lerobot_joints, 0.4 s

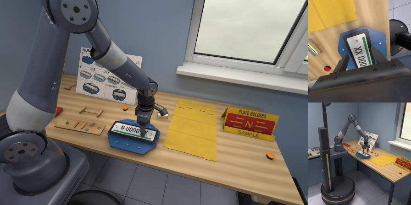R joints 41 38 99 0 42 -131, 368 -266 882, 0 0 -100, -100 0 0, 71. Torso joints 515. Base. Camera -136 -410 1426, 78 17 -60, 25 -97 5
{"j1.pos": 40.9, "j2.pos": 38.3, "j3.pos": 99.3, "j4.pos": 0.0, "j5.pos": 42.3, "j6.pos": -130.9, "grip.pos": 64, "t1.pos": 514.6, "forward.pos": 0.0, "left.pos": 0.0, "turn_left.pos": 0.0}

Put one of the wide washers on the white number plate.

{"j1.pos": 40.8, "j2.pos": 35.9, "j3.pos": 98.9, "j4.pos": 0.0, "j5.pos": 45.1, "j6.pos": -130.9, "grip.pos": 64, "t1.pos": 514.6, "forward.pos": -0.1, "left.pos": -0.1, "turn_left.pos": 0.0}
